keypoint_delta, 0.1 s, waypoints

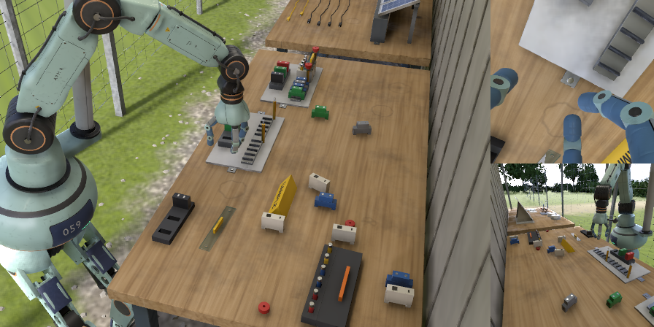R -35 848 1206, -1 100 0, 95 1 -31, 47, tips 0 -64 147, 13 8 146, -13 8 146. Base. Camera 935, 0 60 80, 100 0 0

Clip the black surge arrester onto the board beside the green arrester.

R467502421492499498502500500t500500500i500500500m500500500
